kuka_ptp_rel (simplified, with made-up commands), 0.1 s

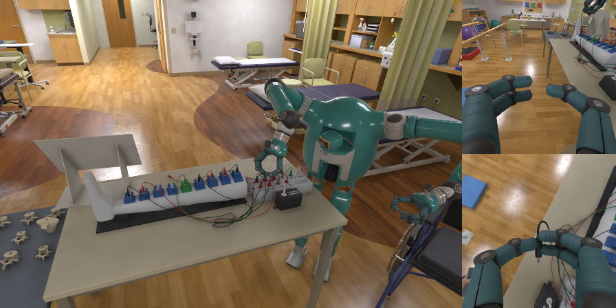R joints 127 44 -113 69 -81 63 -30, 677 -165 336, 51 -15 -85, -21 -98 5, 2, tips 0 -11 129, 12 8 130, -12 9 130. L joints 77 100 -92 109 -141 -23 -42, 524 310 253, 69 -67 -28, -70 -72 -1, 19, tips 0 19 130, 12 -17 130, -12 -17 130. Torso joints 475. Base. Camera 1488 156 912, -76 -44 -49, -51 86 2

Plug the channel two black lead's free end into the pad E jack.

R: PTP_REL {A1 -0.43, A2 4.56, A3 0.87, A4 5.05, A5 -0.65, A6 -2.73, A7 -5.59}
R: GRIP(0.0)
L: PTP_REL {A1 -0.01, A2 0.04, A3 0.01, A4 0.05, A5 0.03, A6 0.01, A7 -0.04}
L: GRIP(18.6)
